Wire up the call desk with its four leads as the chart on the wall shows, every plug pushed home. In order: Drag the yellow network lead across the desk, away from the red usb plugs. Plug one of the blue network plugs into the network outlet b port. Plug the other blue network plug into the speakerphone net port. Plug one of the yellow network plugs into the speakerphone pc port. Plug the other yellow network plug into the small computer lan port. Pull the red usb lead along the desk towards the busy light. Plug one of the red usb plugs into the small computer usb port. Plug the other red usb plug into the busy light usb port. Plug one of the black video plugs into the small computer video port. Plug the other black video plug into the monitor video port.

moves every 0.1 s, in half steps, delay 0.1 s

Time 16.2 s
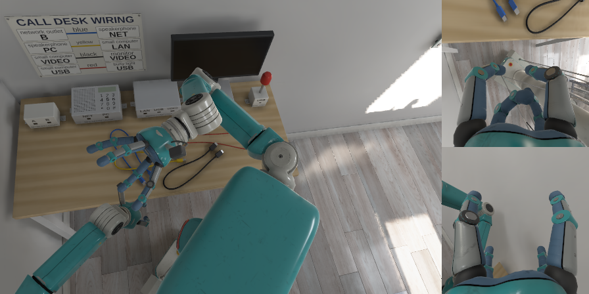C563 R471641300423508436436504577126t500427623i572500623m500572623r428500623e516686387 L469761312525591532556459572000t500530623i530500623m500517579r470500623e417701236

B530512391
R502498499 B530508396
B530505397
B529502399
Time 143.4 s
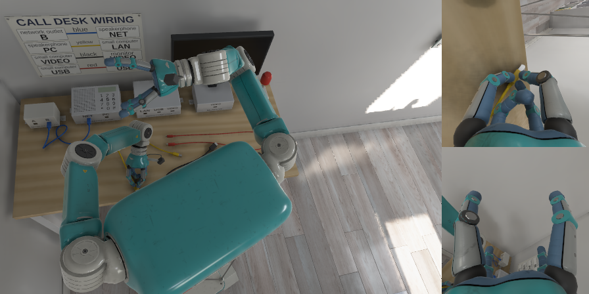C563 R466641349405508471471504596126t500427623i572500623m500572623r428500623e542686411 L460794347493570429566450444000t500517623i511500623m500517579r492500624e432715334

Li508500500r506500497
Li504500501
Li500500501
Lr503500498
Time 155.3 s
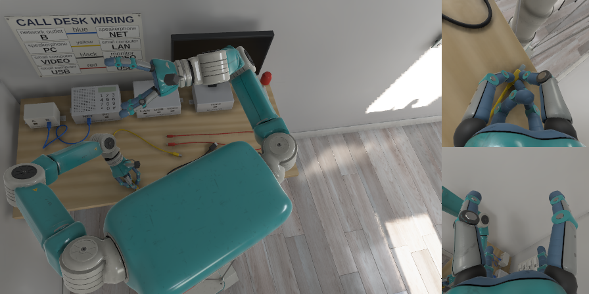C563 R466642349405508471471504596126t500427623i572500623m500572623r428500623e543686411 L458794346542581459534444424000t500517623i511500623m500517579r494500623e400714315

L508498502481500528500i500500501r499500500
L508498502483500529500i501500501
L509500501483500529500
L509500501483500529500i500500501r500500499
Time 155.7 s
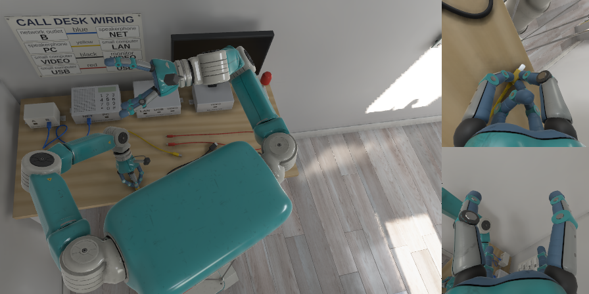C563 R466642349405508471471504596126t500427623i572500623m500572623r428500623e543686411 L459794347524582448546443432000t500517623i512500623m500517579r493500623e409711324

L509500501483500529500
L509500501481500528500i499500501r501500499
L507502500481502528500i498500500r502500500
L507502500482502527500i497500498r503500500
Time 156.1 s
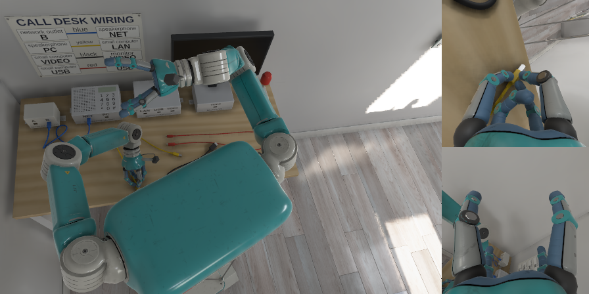C563 R466642349405508471471504596126t500427623i572500623m500572623r428500623e543686411 L461794347507578437558446440000t500517623i513500624m500517579r492500623e420712331

L506502501485500526500i496500497r504500500
L507502500488500521500i496500496
L505500499493500512500i497500497r506500499
Lr507500497
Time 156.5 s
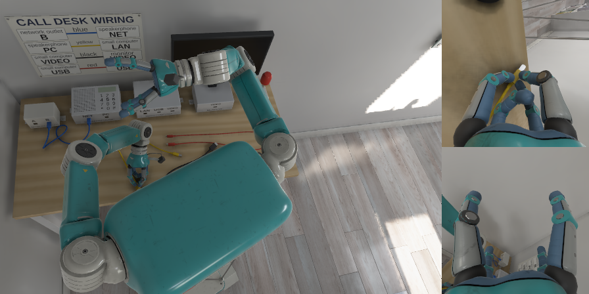C563 R466641349405508471471504596126t500427623i572500623m500572623r428500623e543686411 L461794348494571430567450445000t500517623i511500622m500517579r492500625e432714334

hold
hold
Li504500500r500500498
Li507500499r500500497
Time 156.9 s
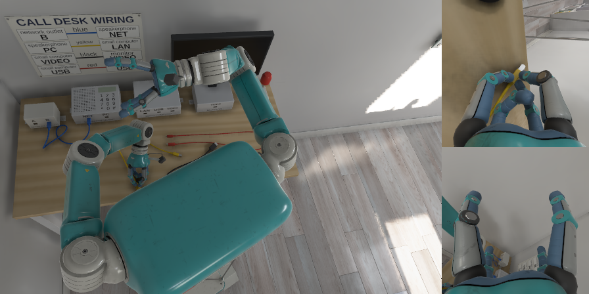C563 R466641349405508471471504596126t500427623i572500623m500572623r428500623e543686411 L461794348494570429568451445000t500517623i512500622m500517579r493500624e434715335

Li509500499r498500498
Li504500500r500500497
Li499500501r501500499
Li496500502r501500501
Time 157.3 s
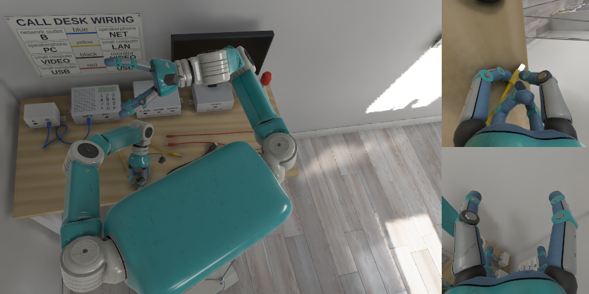C563 R466642349405508471471504596126t500427623i572500623m500572623r428500623e543686411 L461794348494570429567451445000t500517623i518500621m500517579r492500621e434715335

Li493500502
Li493500501r501500502
Li493500500r502500501
Li495500498r505500500
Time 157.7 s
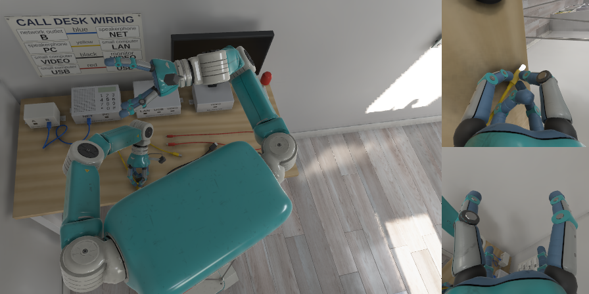C563 R466641349405508471471504596126t500427623i572500623m500572623r428500623e543686411 L462794348494571429567451445000t500517623i513500624m500517579r491500624e434715335

Li498500496r507500498
Li506500498r510500496
Li511500499r511500494
L501500498504500493500i511500498r509500493
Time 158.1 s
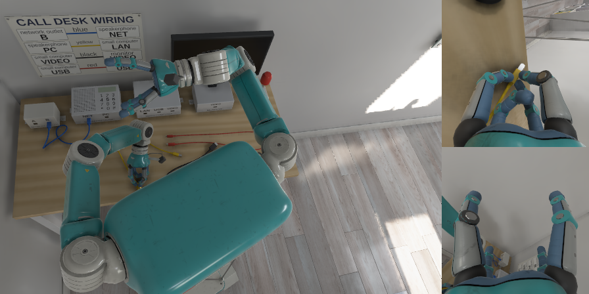C563 R466641349405508471471504596126t500427623i572500623m500572623r428500623e543686411 L462794348494570429567451445000t500517623i514500622m500517579r494500624e434715335

L504502500509500484500i503500500r505500495
L505502503512500484500i497500500r503500496e476490497
L507504504510500487500i494500501r501500497
L509504505506500490500r501500499
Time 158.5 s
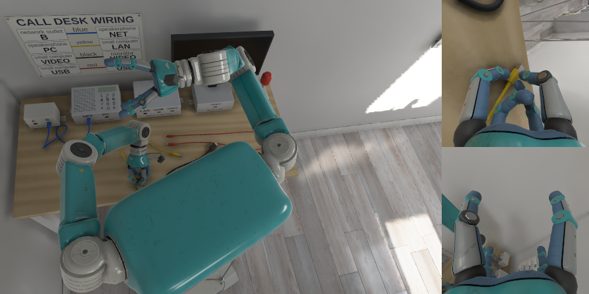C563 R466642349405508471471504596126t500427623i572500623m500572623r428500623e543686411 L462794348500574433563448442000t500517623i519500622m500517579r494500621e430713334

L510504503504500493500r501500501
Lr502500502
Li499500500r506500500
Lr509500499
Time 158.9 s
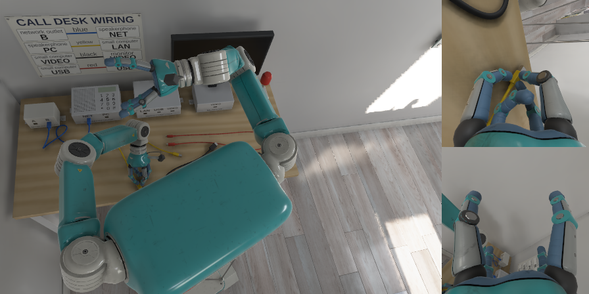C563 R466641349405508471471504596126t500427623i572500623m500572623r428500623e542686411 L464794349503576435561447441000t500517623i516500622m500517579r491500623e429713334

Lr510500499
Lr510500498
Lt500497500r509500495
Lr505500495
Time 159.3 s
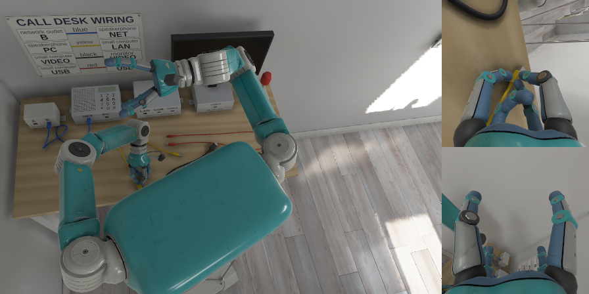C563 R466641349405508471471504596126t500427623i572500623m500572623r428500623e542686411 L464793349503575434561446441000t500517623i515500622m500517579r496500625e429712334

L502510497t500497500r497500498
Lr495500499
Lr496500498
L499506497503500499500r501500496
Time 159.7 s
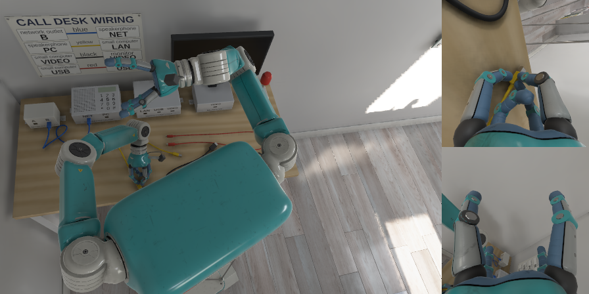C563 R467642349405508471471504596126t500427623i572500623m500572623r428500623e542686411 L464794349503575434561446441000t500514623i515500622m500517579r493500622e429713334

L498504499r505500496
L498502499r510500497
Lr511500499
hold
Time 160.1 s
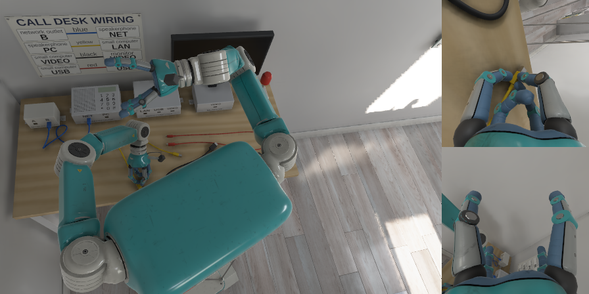C563 R466641349405508471471504596126t500427623i572500623m500572623r428500623e542686411 L464794349504576435561447441000t500513623i515500622m500517579r494500620e429713334

Lr511500498
Lr510500498
Lr510500497
Lr509500496
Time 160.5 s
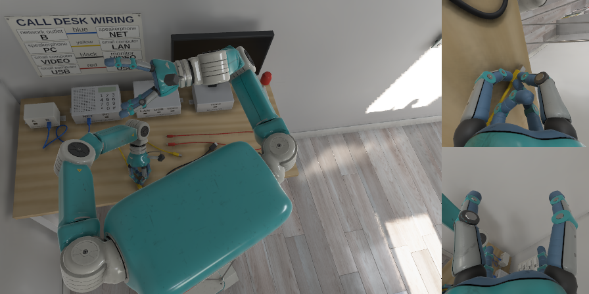C563 R466641349405508471471504596126t500427623i572500623m500572623r428500623e542686411 L463793349503576435561447441000t500513623i515500622m500517579r498500622e428712334

L503508495508506502500r506500495
L504508493517514507500r500500497
L505506491521518508500r494500499
L504506493523520509500r493500499
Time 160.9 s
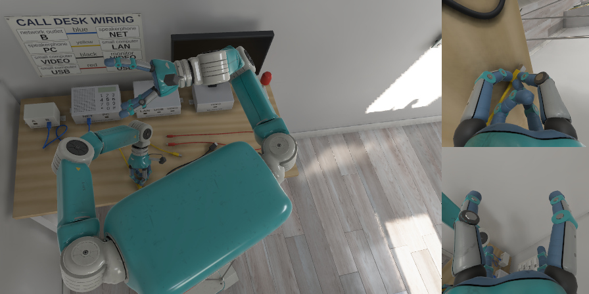C563 R466642349405508471471504596126t500427623i572500623m500572623r428500623e542686411 L464793349496580441558453433000t500513623i515500622m500517579r497500621e428710334

L502504492524520510500
L501500494523520511500r495500502
L500498493523520511500r497500504
L500500493523522511500r503500502
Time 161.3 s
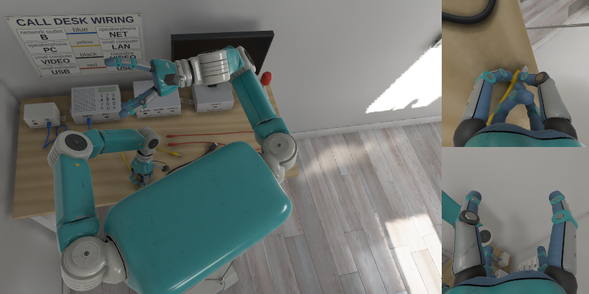C563 R466641349405508471471504596126t500427623i572500623m500572623r428500623e542686411 L464794348483588457550470419000t500514623i515500622m500517579r492500620e427704336

L498500492523522511500t500499500r504500501
L498502492523520511500t500498500r507500500
L498504492520518509500r507500500
L500504493517516507500r506500500
